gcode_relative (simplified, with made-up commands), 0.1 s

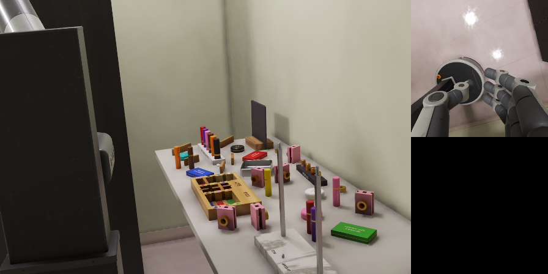R 385 230 75, -8 4 -100, 92 -37 -8, 16, tips 0 -21 176, 30 18 178, 0 19 178, -30 19 178. Base. Camera -1084 -213 593, 96 -10 -24, -12 -99 -8

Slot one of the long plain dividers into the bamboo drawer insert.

G91 G1 X0.0 Y0.0 Z0.0 A0.0 B0.0 C0.0 S16.2
M100 (base) 30.5 0.0 -0.1
